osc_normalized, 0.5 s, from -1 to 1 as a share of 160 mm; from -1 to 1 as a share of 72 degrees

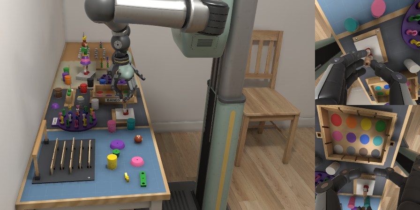R 335 -172 112, 0 0 -100, -98 -18 0, 23, tips 0 -21 129, 23 101 131, 0 19 130, -23 101 131. L 333 2 112, -7 1 -100, 91 -41 -7, 11, tips 0 14 144, 23 -10 145, 0 -14 147, -23 -9 145. Base. Camera 421 1310 723, -16 -88 -44, -99 15 5

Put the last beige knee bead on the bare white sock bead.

[0.000, 0.000, 0.000, 0.000, 0.000, 0.000, 0.63, 0.000, 0.000, 0.000, 0.000, 0.000, 0.000, 0.000, 0.000, 0.000, 0.000, 0.000, 0.000, -0.013, 0.000, -0.013, -0.002, 0.003, -0.003, 1.00, 0.000, 0.000, 0.000, 0.000, 0.000, 0.000, 0.000, 0.000, 0.000, 0.000, 0.000, 0.000, 0.000, 0.000, 0.000]
